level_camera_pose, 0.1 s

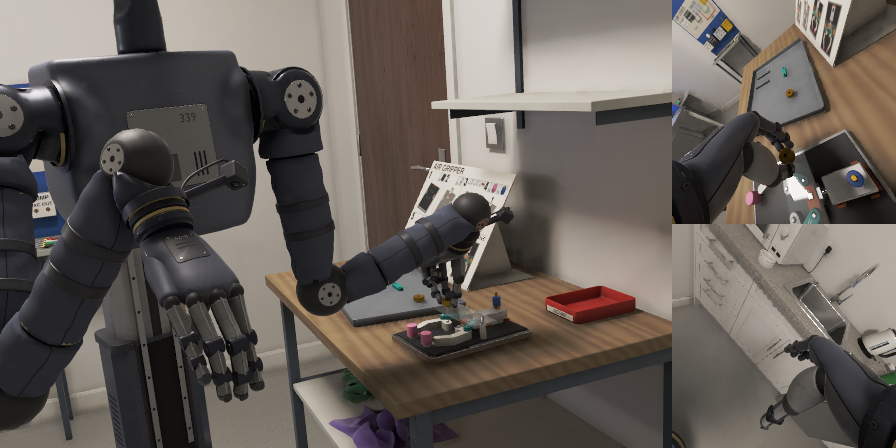R -138 261 634, 0 100 0, 60 0 -80, 96, tips 15 -12 123, 21 106 124, 4 106 125, -13 107 122, -28 104 102. L 190 456 1347, 1 100 0, 49 0 -87, 20, tips 12 -27 124, 24 -60 125, 6 -63 126, -10 -43 56, -22 -42 51. Base. Camera 524, -2 20 98, 100 9 0
R466565409500600500560500420096t500500500i500500500m500500500r500500500l500500500 L548614587501600500549500413020t500500500i500500500m500500500r500500500l500500500 B500500500

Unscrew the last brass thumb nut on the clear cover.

L548614587500600500535500406026t501503500i500496500m500496500l501501500
